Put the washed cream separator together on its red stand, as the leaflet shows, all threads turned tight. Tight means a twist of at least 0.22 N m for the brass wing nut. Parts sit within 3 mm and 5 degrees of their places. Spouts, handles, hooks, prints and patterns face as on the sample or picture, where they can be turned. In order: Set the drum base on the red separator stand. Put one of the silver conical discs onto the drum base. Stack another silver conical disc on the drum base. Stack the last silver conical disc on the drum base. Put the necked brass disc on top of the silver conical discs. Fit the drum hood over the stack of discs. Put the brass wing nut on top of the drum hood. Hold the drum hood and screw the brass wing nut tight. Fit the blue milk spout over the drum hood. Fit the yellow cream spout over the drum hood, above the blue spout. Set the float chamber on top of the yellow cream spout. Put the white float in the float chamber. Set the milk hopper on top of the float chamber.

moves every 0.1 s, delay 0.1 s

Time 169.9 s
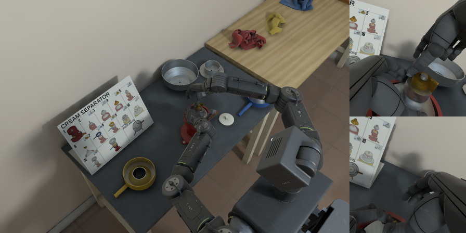C553 R518777485478596483441500581040t524511604i520564605m505564605r492534555l482532550e615743455 L524786476534556576591501459054t514494605i520432605m506424605r492465551l482466546e499763365

R520500492t488503500 Lt497480498i499506500m498515498r500499498
R516500486t487496501e517496498 Lt498478498m498515498l500500499
R509501481t488491502e510496499 Lt499477497i499506499m498516497
R501502479t489485503
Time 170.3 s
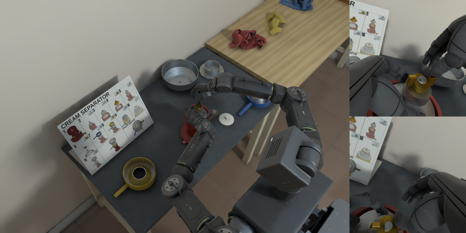C553 R524777484477596484442500581022t517529601i520564605m505564605r492534555l482532550e621742454 L524785476534556576591501459052t512494605i520433605m507425605r492465549l482466545e499763364

R494502480t492481503 Lt500475497i499507499m498517497r500500499l500499499
R487501483t498482502
R487500488t503487501 Lt500474496i499509499m498519497
Rt506490501 Li499510499
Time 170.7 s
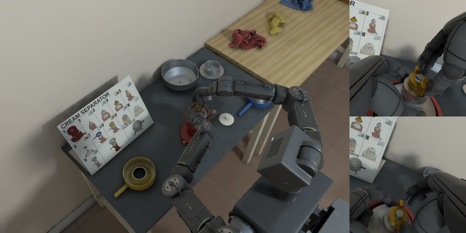C553 R523777479478596484441500581036t504516604i520564605m505564605r492534555l482532550e622742454 L524786476534556576591501459051t513492605i520433605m507425605r492464548l482465544e499762364

Rt508495501 Lt499473495i499511499m498520496r500499499l500500499
Rt508499500
Rt505504500
Rt502507500
